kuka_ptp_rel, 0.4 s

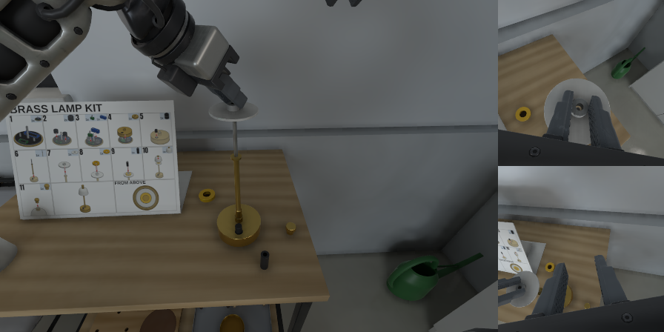R joints 143 66 -88 106 -85 98 40, 413 -319 1270, 71 -1 -71, -1 -100 0, 34. L joints 90 2 -55 89 -104 81 15, 442 -153 1137, 27 -65 -71, -92 -38 0, 20. Torso joints 359. Base. Head -24 36. Camera 120 -36 1248, 74 -33 -59, -41 -91 0

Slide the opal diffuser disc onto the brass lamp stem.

L: PTP_REL {A1 -0.61, A2 0.15, A3 -0.43, A4 0.54, A5 -0.44, A6 -0.43, A7 0.19}
L: GRIP(11.3)
